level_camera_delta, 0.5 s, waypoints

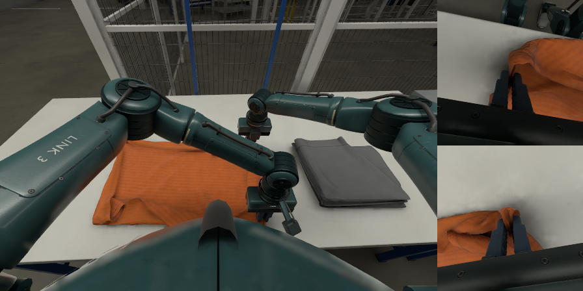R 125 498 462, -1 99 11, 100 1 0, 11. L 126 497 171, 0 99 -10, -100 0 1, 7. Base. Head 0 48. Camera 1342, 0 74 67, 100 0 0

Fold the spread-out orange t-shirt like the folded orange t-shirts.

R506504500500500500519 L506504500500500500522 B500500500 E500500
